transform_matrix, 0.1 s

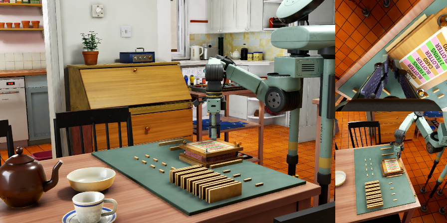R 535 55 838, 0 0 -100, 33 94 0, 11. Base. Camera 946 1600 1199, -14 -98 -16, -99 15 -2
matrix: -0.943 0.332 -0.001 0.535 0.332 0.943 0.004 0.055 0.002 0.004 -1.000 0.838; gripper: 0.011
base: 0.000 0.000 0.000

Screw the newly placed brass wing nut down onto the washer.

matrix: -0.647 0.762 0.004 0.536 0.762 0.647 0.000 0.055 -0.002 0.003 -1.000 0.838; gripper: 0.000
